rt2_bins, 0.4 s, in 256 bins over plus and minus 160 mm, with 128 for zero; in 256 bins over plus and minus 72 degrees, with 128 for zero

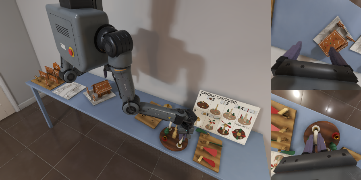R 329 -545 898, 0 0 -100, -73 68 0, 15. L 310 205 1040, 0 0 -100, -48 88 0, 94. Base. Camera -362 -747 1755, 58 56 -59, 71 -70 4

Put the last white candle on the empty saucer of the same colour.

0 128 128 122 127 129 128 255 128 128 128 128 128 128 0 128 128 128
